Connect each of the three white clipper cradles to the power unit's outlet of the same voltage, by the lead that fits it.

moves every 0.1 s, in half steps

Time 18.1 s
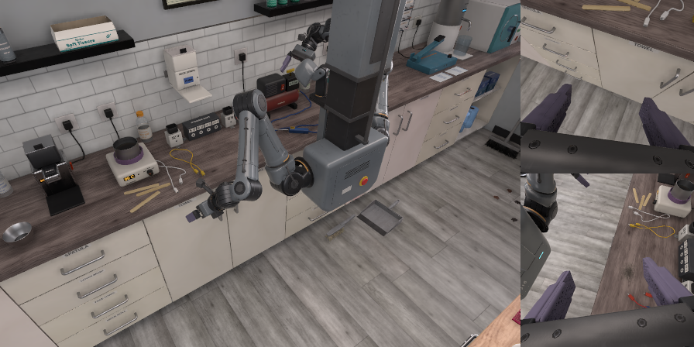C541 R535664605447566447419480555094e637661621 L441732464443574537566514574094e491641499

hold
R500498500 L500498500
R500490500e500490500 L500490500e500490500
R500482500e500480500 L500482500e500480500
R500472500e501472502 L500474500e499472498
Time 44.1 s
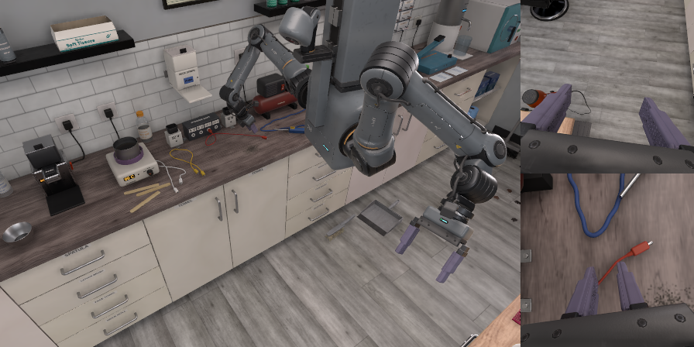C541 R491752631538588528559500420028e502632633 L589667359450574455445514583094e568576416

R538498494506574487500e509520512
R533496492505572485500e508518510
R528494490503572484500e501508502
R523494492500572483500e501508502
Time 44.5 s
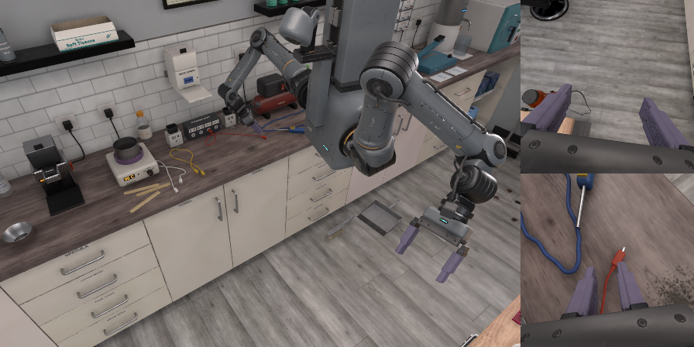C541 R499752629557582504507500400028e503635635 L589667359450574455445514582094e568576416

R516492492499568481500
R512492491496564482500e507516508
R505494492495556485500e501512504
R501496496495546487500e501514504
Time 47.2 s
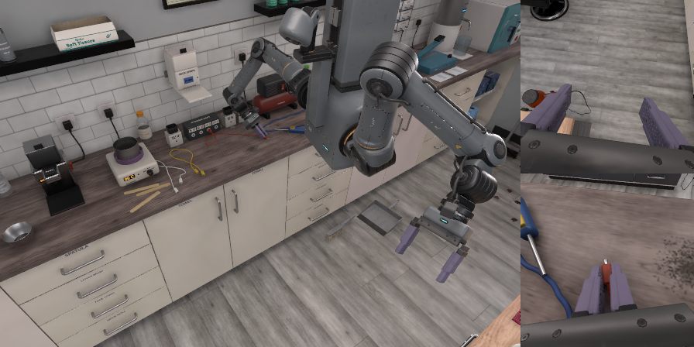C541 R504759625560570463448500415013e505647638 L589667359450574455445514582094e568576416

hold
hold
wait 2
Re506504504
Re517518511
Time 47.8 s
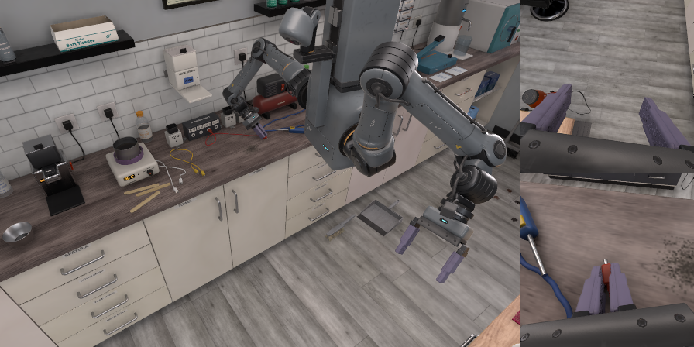C541 R504759625560571463448500415013e505647638 L589667359450574455445514582094e568576416

Re520522514
Re522526513
Re517522513
Re514518508
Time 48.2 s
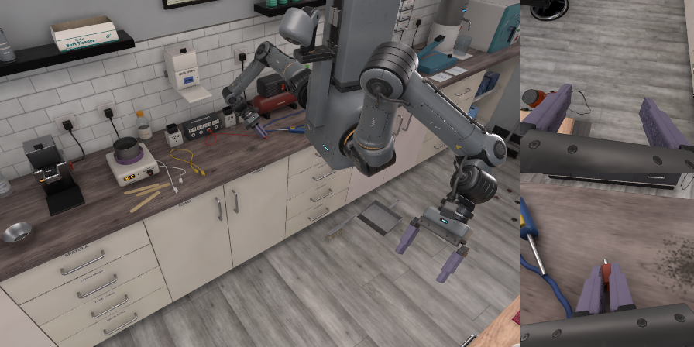C541 R504759625560571463448500415013e509653640 L589667359450574455445514582094e568576416

Re509514507
Re510512505
hold
R499500498
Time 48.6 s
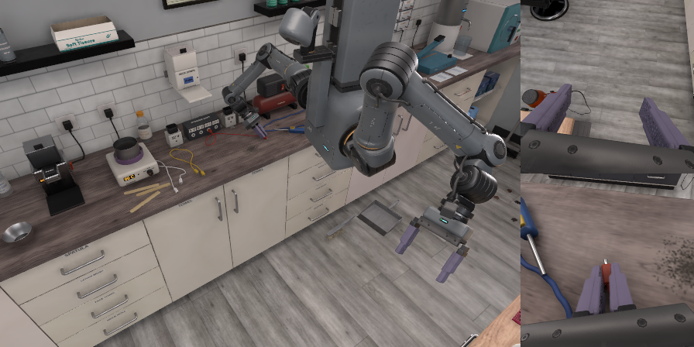C541 R504759625560571463448500415013e511655641 L589667359450574455445514582094e568576416

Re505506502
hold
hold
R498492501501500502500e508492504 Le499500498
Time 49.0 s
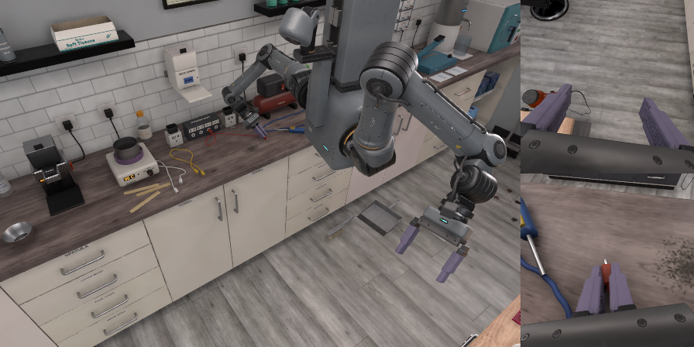C541 R504759625560571463448500415013e512656641 L589667359450574455445514582094e568576416

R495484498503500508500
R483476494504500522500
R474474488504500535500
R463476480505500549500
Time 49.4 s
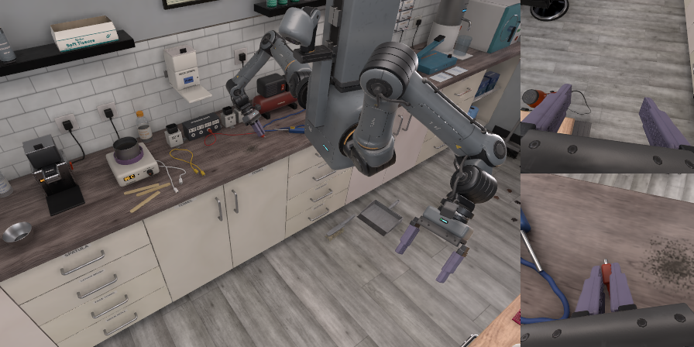C541 R500754623545582466449493414013e516641642 L589667359450574455445514582094e568576416

R451480471507500561500
R438482465509498567500
R425484459512492568500
R406488451517480558500
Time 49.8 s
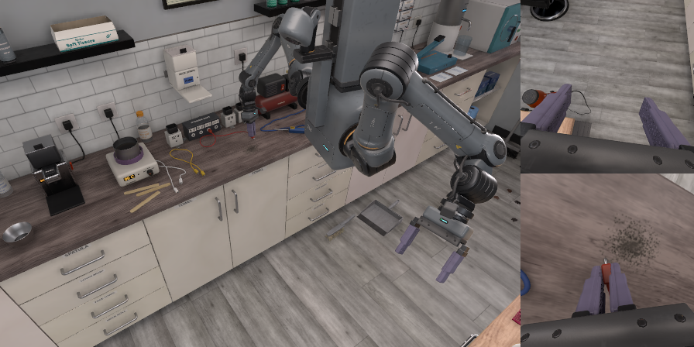C541 R486751616503597476461479411012e528623640 L589667359450574455445514583094e568576416

R386490446520466544500
R378494445523452534500
R382498450524444530500
R387500454522436526500
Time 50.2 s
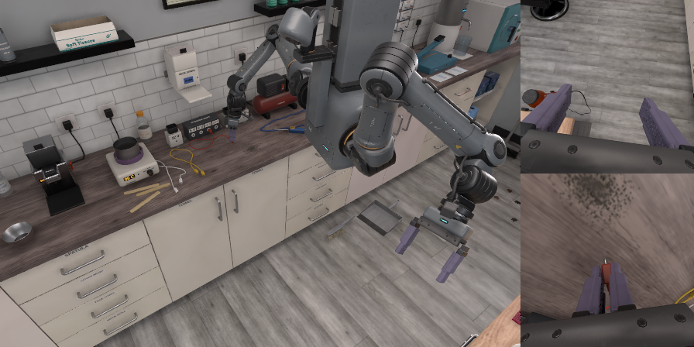C541 R459750604484598489502489401012e521633642 L589667359450574455445514582094e568576416

R392500461522432520500
R401502468520430514500
R408502474519428510500
R414502480520426508500
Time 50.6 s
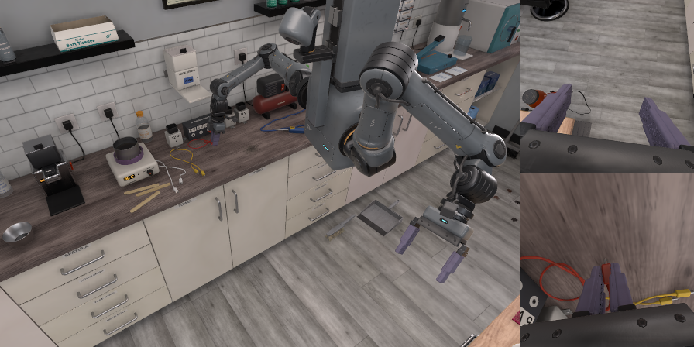C541 R438750598479598493554506416012e511655641 L589667359450574455445514582094e568576416

R419502483521426505500e449598465
R425502487524428502500e440580454
R428500490527428499500e436558447
R434504494531430497500e433530446
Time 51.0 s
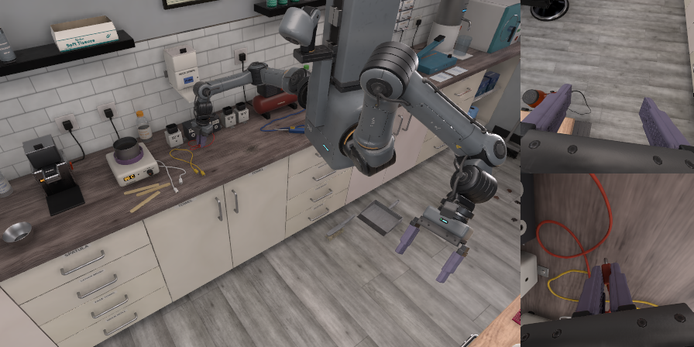C541 R421751595482598500590517459012e498673632 L589667359450574455445514582094e568576416

R435502498534432500500e435500449
R437500504539434501500e442488453
R441500507543438501500e449492453
R447504507551446499500e445492443
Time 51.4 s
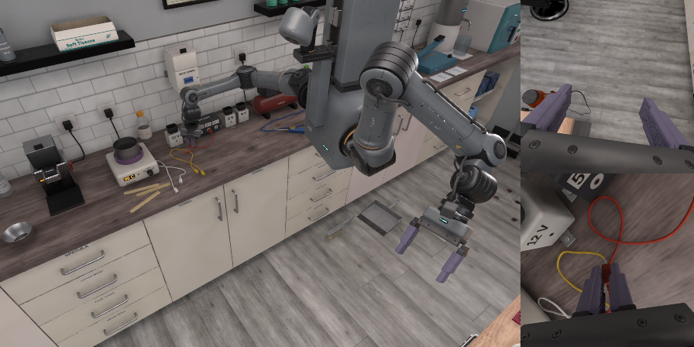C541 R408751596478595521597520512012e485672621 L589667359450574455445514582094e568576416

R452504509559452498500e443488436
R455502512559458500500
R461504516556462503500
R466506517547468506500
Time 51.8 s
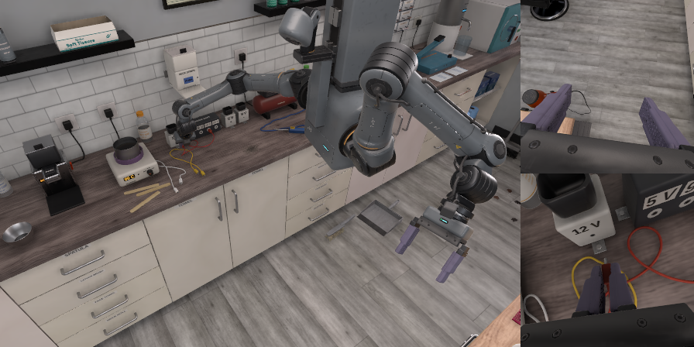C541 R398751599467580550588506547013e475672609 L589667359450574455445514582094e568576416

R472506517536478506500
R481508518523488504500
R486508514511494502500
R493504509504498501500
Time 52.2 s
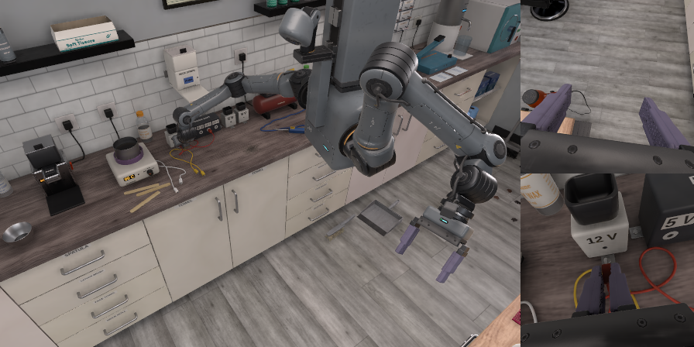C541 R394753603461571559583500555013e473673605 L589667359450574455445514582094e568576416

hold
R500500500
hold
R499500503
R496502508494500496500
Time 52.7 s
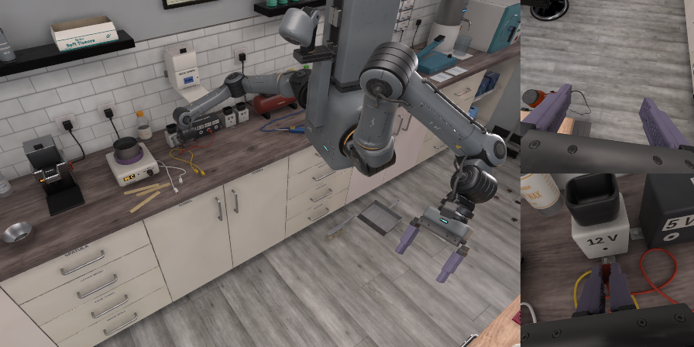C541 R394753603461571559583500555013e473673605 L589667359450574455445514582094e568576416

R494502513489500493500
R491500516489500493500
R492502514492500495500
R491502512
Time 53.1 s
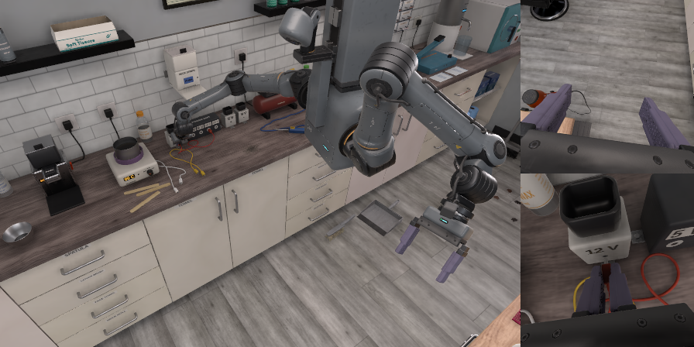C541 R392753606465577553584500555013e474672607 L589667359450574455445514582094e568576416

R493500511
R493498511
R493498511503500501500
R492498514
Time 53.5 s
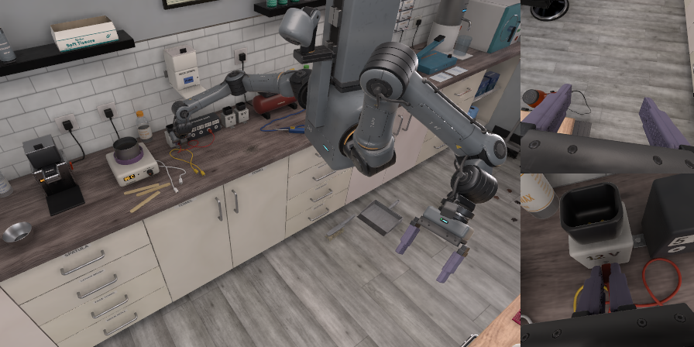C541 R391753608465577554583500555013e474672607 L589667359450574455445514582094e568576416

R490496514
R488496515503500503500
R489496517
hold
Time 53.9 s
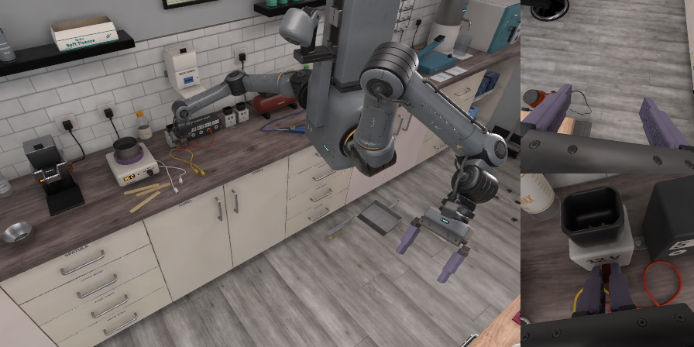C541 R390753608465577553583500555013e474672607 L589667358450574454445514582094e568576416

hold
R491496512
R496498508501500504500
R499498503501500502500
R502500499
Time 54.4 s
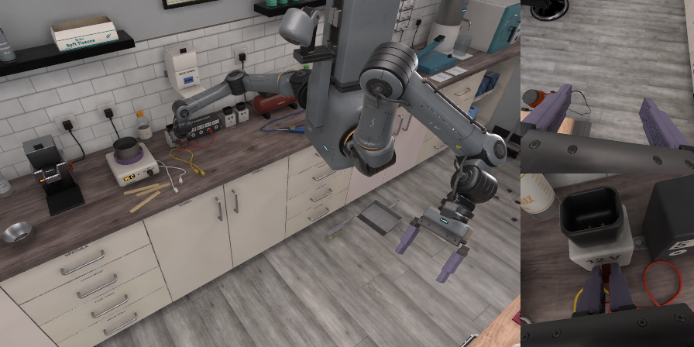C541 R391753608464577553583500556013e474672608 L589667359450574455445514582094e568576416

R501500497
hold
hold
R502500499499502498516
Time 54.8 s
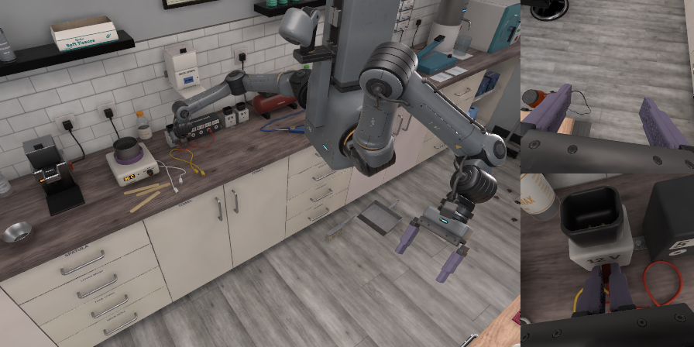C541 R391753608464577554583500555013e474672608 L589667359450574455445514583094e568576416

hold
R502500499500500500500
hold
hold
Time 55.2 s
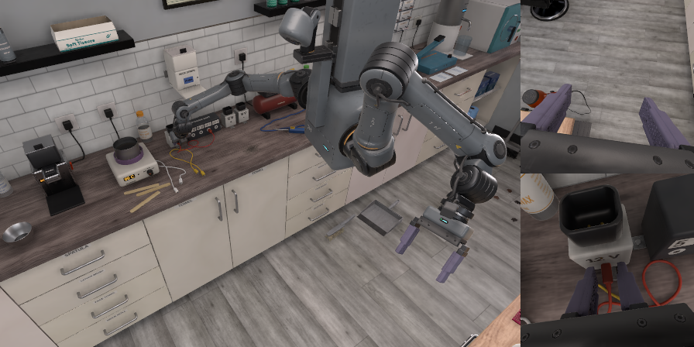C541 R391753608465577554583500555029e474672607 L589667359450574455445514582094e568576416

hold
R501496496
R503490490
R505484479
R505476466500498500500
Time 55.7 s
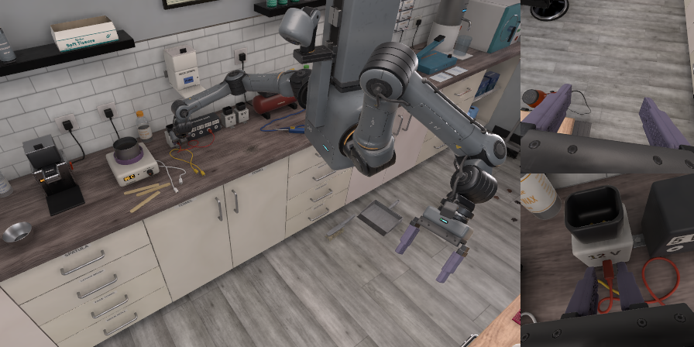C541 R391751606465577554583500555029e474672607 L589667359450574455445514582094e568576416

R498474448497484499500
R490476431494462496500
R489482429494442494500
R493488434495430491500
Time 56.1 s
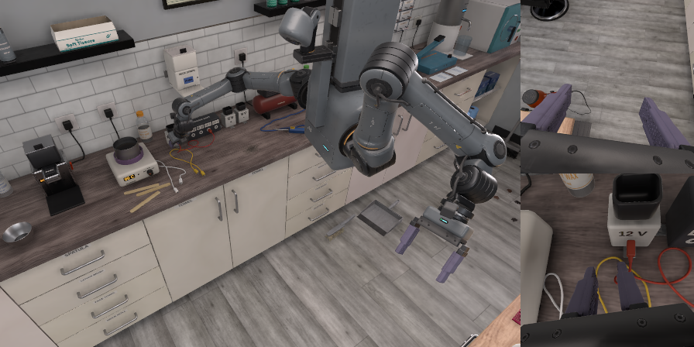C541 R390746592454579540566500575029e476669611 L589667359450574455445514582094e568576416

R495494440495426491500e530474547
R496494442495424491500e530480542
R500496447497424492500e528486537
R503498450498424494500
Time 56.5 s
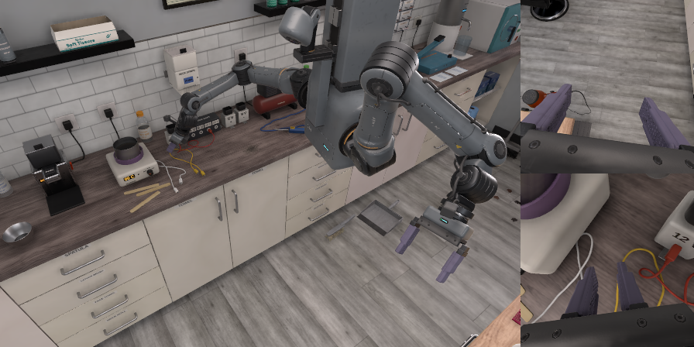C541 R389745580446584509516500599029e482665619 L589667359450574455445514583094e568576416

R504498452499422496500
R504498454499422498500
R510500456498424501500
R513500459497424503500
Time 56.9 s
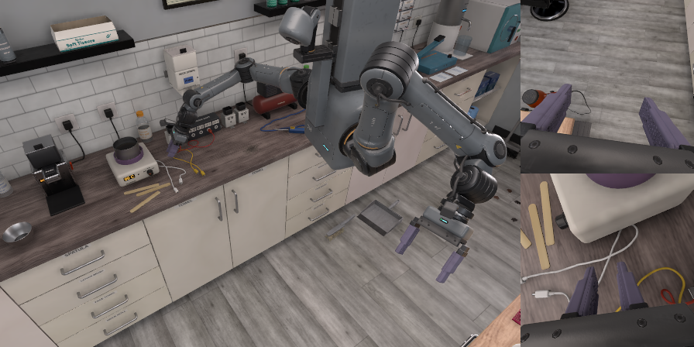C541 R390744569451584477458500591029e484664622 L589667359450574455445514582094e568576416

R516502462496424506500
R517502464494424506500
R522502466492426507500
R525500470488426507500
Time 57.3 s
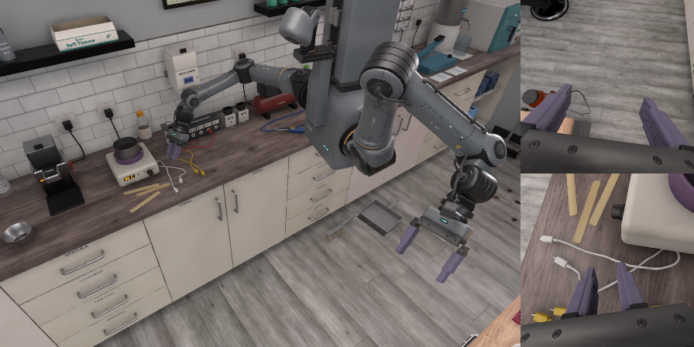C541 R394745561468581450416500554029e483664621 L589667359450574455445514582094e568576416

R531504474485426505500
R533504479484426504500
R539506486481426501500
R545506490478426499500e440490407
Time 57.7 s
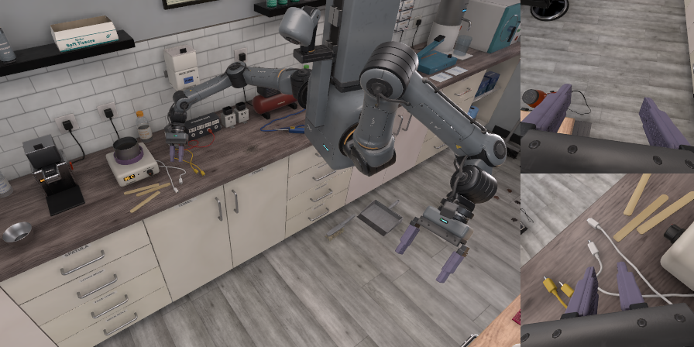C541 R401746556501573431400501500029e474664609 L589667359450574455445514582094e568576416

R548508497478430497500e445496395
R549506506479434495500e456508403
R552506513483442494500e475516432
R552512521488452491500e491522463
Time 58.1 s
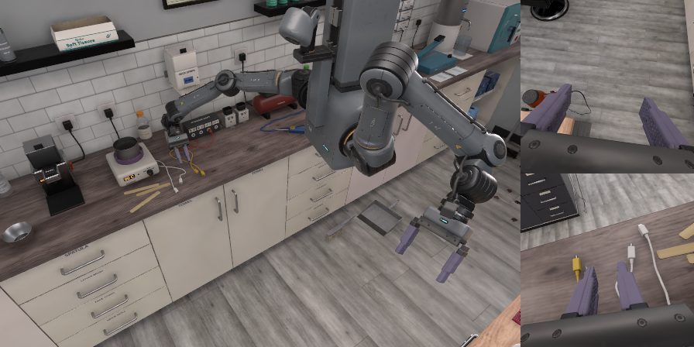C541 R412747557537561430412499452029e465665590 L589667359450574455445514582094e568576416

R543516518493468492500e499520485
R529516511496484495500e502512499
R514510503e503506503
R505506502e501502504
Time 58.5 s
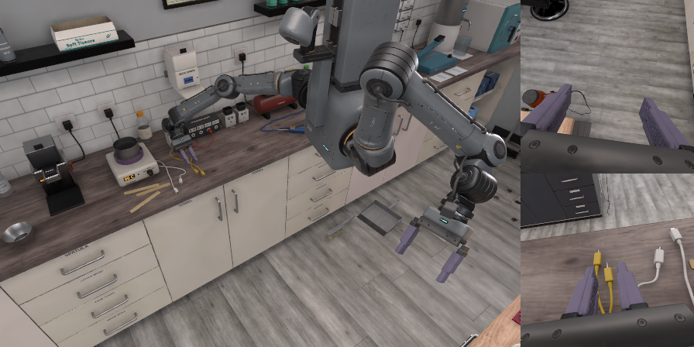C541 R418750560550557435421500439029e465668589 L589667359450574455445514582094e568576416

R500502500500500500500e501502502
hold
hold
hold
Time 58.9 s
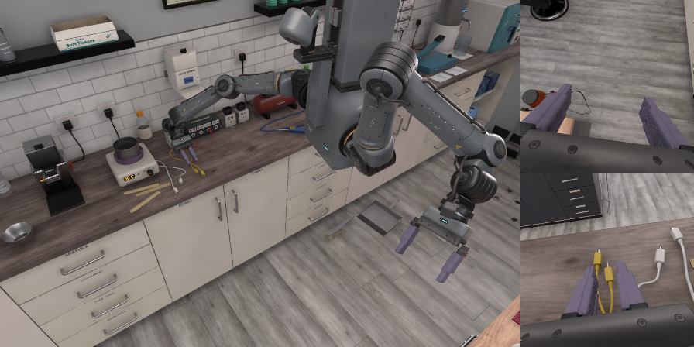C541 R418751560550557435421500439029e465668589 L589667359450574455445514582094e568576416

R503506497500500500491
R506512494500498500500
R507522491500496500500e501512497
R507526491500494500500e502520495
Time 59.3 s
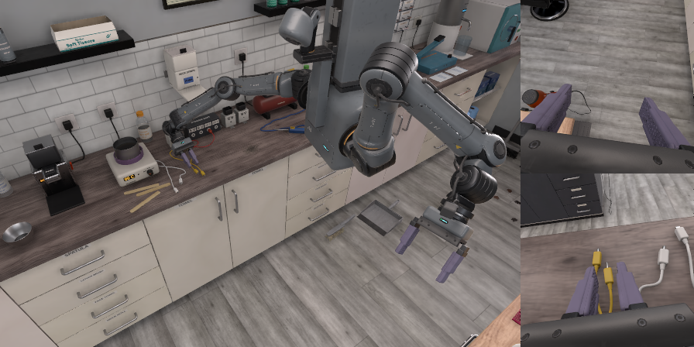C541 R420754558551557436422500437020e465670588 L589667359450574455445514582094e568576416

R508524493e503520497
R506520494
R505516496
R505512496
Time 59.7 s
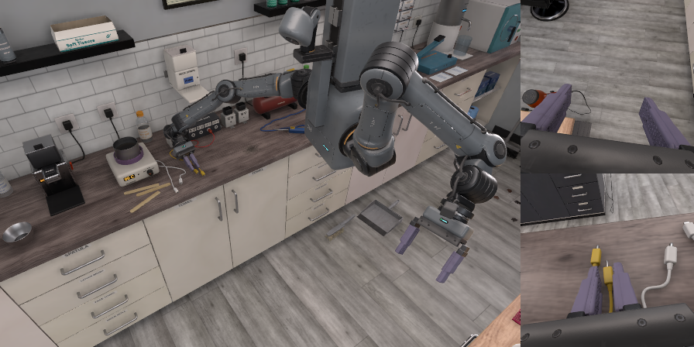C541 R421758557552557437423500437019e465673588 L589667359450574455445514582094e568576416

hold
hold
R497500499500500500480
hold
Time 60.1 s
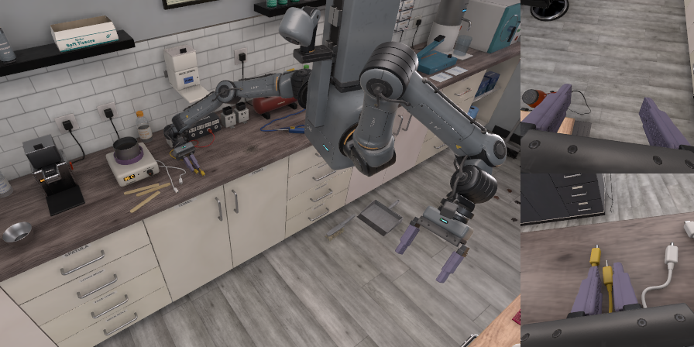C541 R421759557552557437423500437020e465674587 L589667359450574455445514582094e568576416

hold
hold
hold
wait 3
R502490499
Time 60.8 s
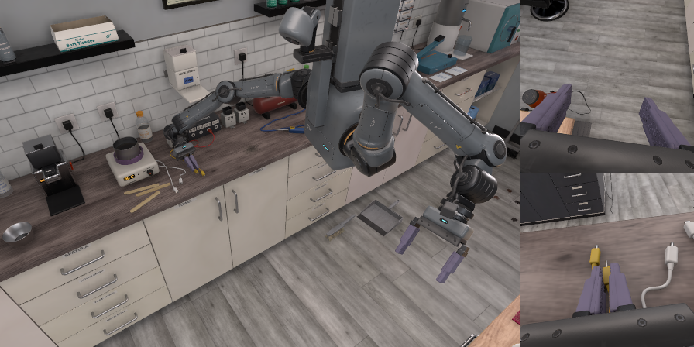C541 R421759557552557437423500436012e465674587 L589667359450574455445514582094e568576416

R508482497
R519474493500504500500
R536470487500510500500
R549476493503528501500
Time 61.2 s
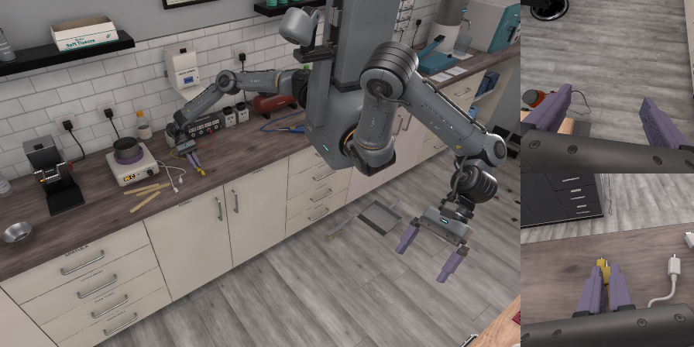C541 R425753555550557435420500439012e466663595 L589667359450574455445514583094e568576416

R558484500505546502500
R559490510505560502500e603480654
R554494521504568501500e629504649
R550496533504572501500e648516631
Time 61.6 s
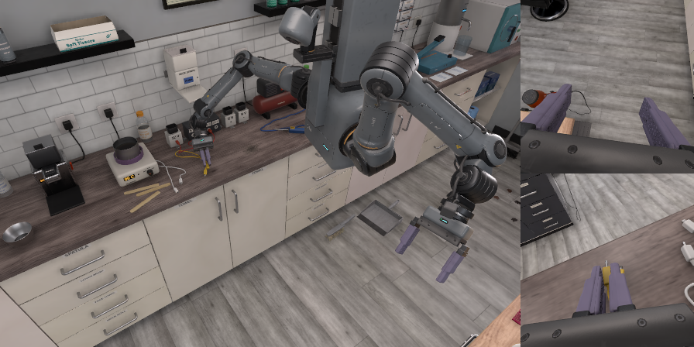C541 R438751557518561423402500478012e487656626 L589667359450574455445514583094e568576416

R545496541504576501500
R543500553504578501500
R539500560504578499500
R537502567503576497500e626484541
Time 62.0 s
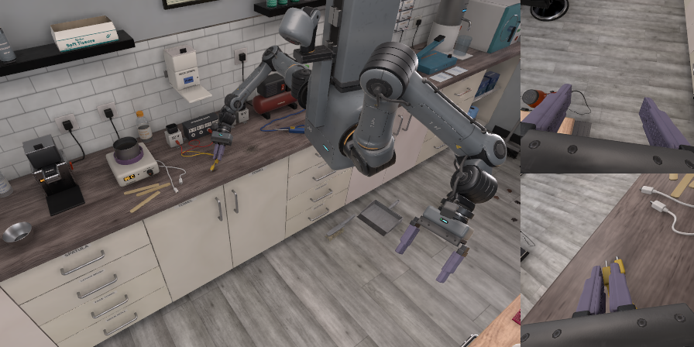C541 R447751567473564428407500536012e521659645 L589667359450574455445514582094e568576416

R536502574502576499500
R534502581502578499500
R533502584500578500500e576472504
R533504590500578500500e539462501
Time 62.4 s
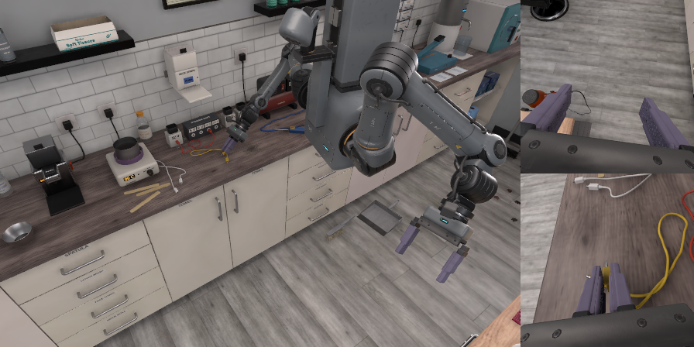C541 R455751585438565456442501582012e542653648 L589667359450574455445514582094e568576416

R533504597501578502500e508462499
R533502601501578502500e484468497
R535500607501578504500e458476496
R536500610502576506500e445490495
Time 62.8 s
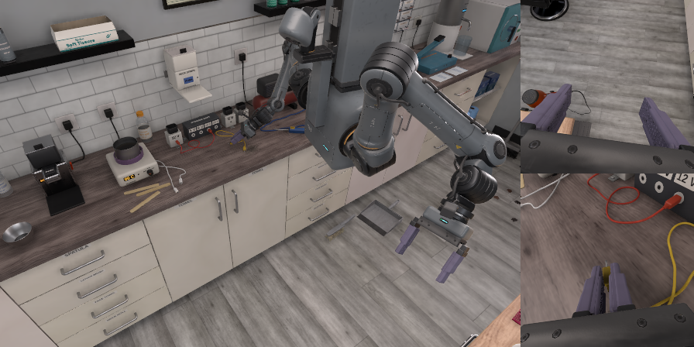C541 R463751607423564499499500600012e540646647 L589667359450574455445514582094e568576416

R535502615502576506500e442502493
R538502620502578506500e454506496
R543502625502578506500e466502495
R542502621504570505500e490494497
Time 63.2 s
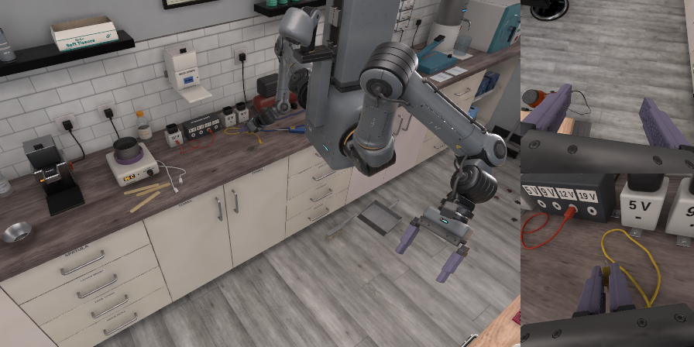C541 R473751633433561543554501584012e531645646 L589667359450574455445514583094e568576416

R539502612506562504500e518488502
R531502595505548502500e537484503
R522504577503534501500e544486503
R514506555502520499500e536494504
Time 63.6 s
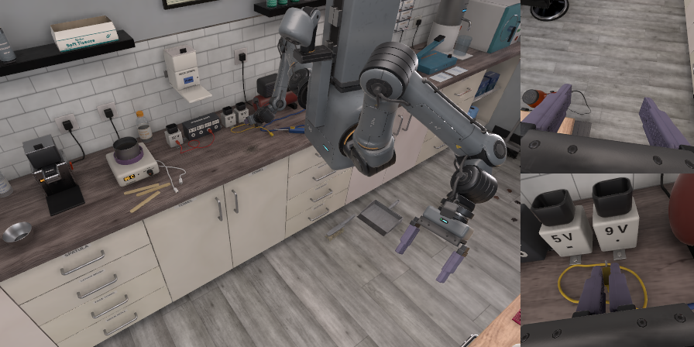C541 R481751655452557566581500558012e538642647 L589667359450574455445514583094e568576416

R503506533500508500500e522500503
R497504516500502500500
hold
R498500501
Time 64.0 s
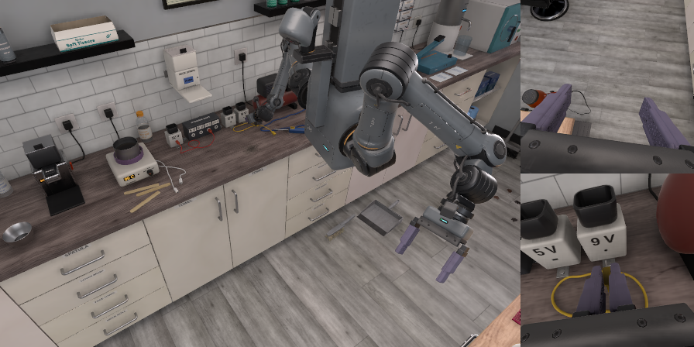C541 R481752659455557568584500555012e540642647 L589667359450574455445514582094e568576416

R500500500
hold
R497500503
R493500511
R491500516
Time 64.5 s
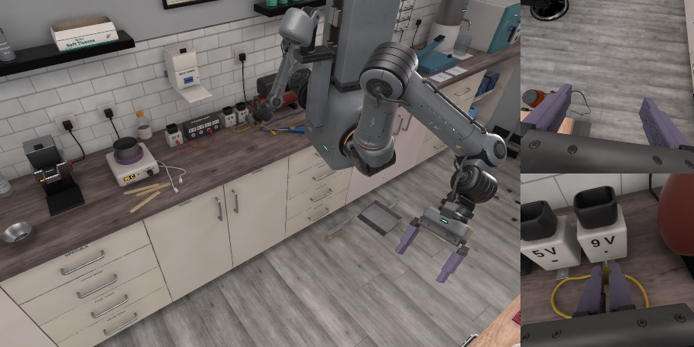C541 R480752660455557568583500555012e541642647 L589667359450574455445514582094e568576416

R492500518
R491500516
R492500514
R493500509
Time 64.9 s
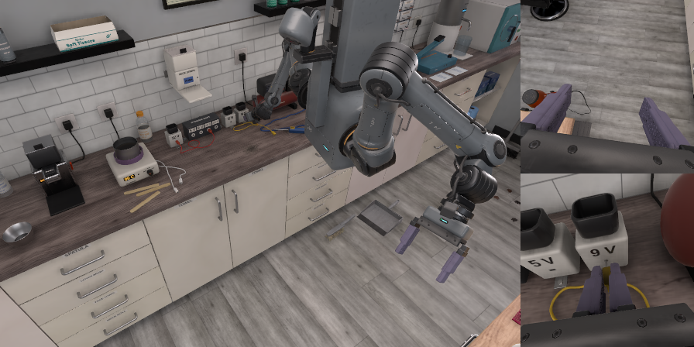C541 R479752664455557568583500555012e542642647 L589667359450574455445514582094e568576416

R495500508
R493498511501500502500
R491498512
R491498512503500501500
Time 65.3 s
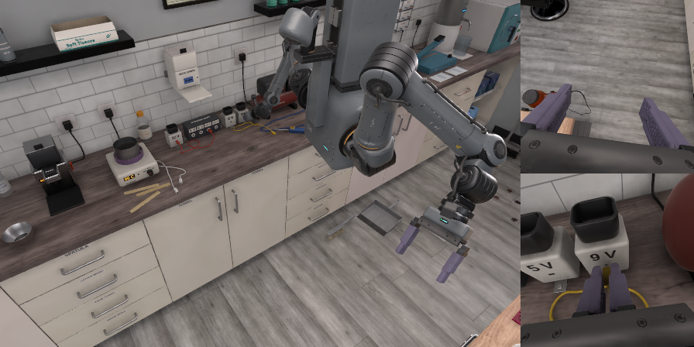C541 R478752665455557568583500555012e542642647 L589667359450574455445514582094e568576416

R490496514
R487496517
R488496515
R489496517503500503500
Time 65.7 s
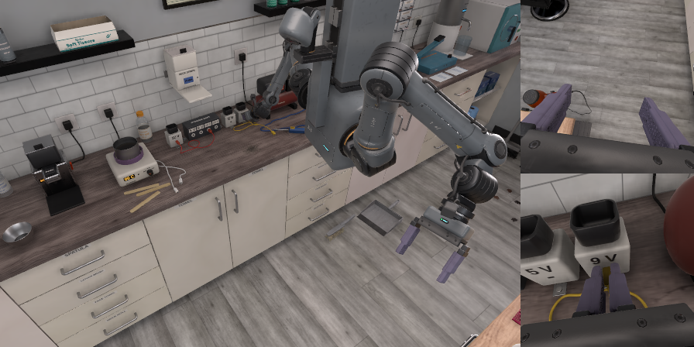C541 R477752666455558568583500555012e543642647 L589667358450574455445514582094e568576416

hold
hold
R491496512
R496498506503502501500
R499498503
